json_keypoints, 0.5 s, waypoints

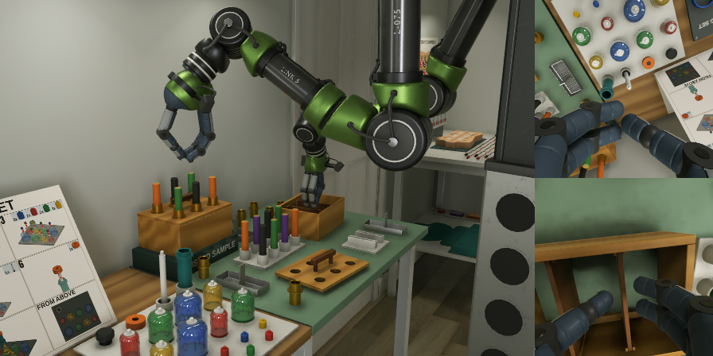R 562 -184 92, -2 11 -99, -28 95 11, 19, tips 0 -18 145, 12 17 146, -12 18 147. L 387 398 348, 16 3 -99, 31 95 8, 0, tips 0 6 141, 12 -9 144, -12 -9 144. Base. Camera -426 991 554, 69 -68 -25, -71 -71 0
{"right": {"points": [564.1, -196.9, 211.6, 567.4, -202.5, 90.2, 556.5, -165.6, 94.4], "thumb": [0.0, -18.3, 145.4], "index": [11.5, 17.3, 146.3], "middle": [-11.5, 17.7, 146.6]}, "left": {"points": [368.0, 394.9, 466.1, 389.8, 408.0, 348.4, 383.7, 389.0, 346.8], "thumb": [0.0, 6.3, 141.0], "index": [11.5, -8.6, 143.7], "middle": [-11.5, -8.6, 143.7]}, "base": [0.0, 0.0, 0.000]}

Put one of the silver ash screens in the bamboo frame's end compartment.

{"right": {"points": [519.9, -273.9, 296.2, 523.7, -283.8, 174.5, 510.9, -240.7, 179.0], "thumb": [0.0, -22.0, 144.9], "index": [11.5, 20.3, 146.3], "middle": [-11.5, 20.8, 146.6]}, "left": {"points": [423.9, 281.6, 366.2, 437.4, 289.5, 245.9, 407.3, 272.7, 246.4], "thumb": [0.0, 17.1, 145.7], "index": [11.5, -15.4, 146.8], "middle": [-11.5, -15.4, 146.8]}, "base": [0.1, -0.7, 0.000]}
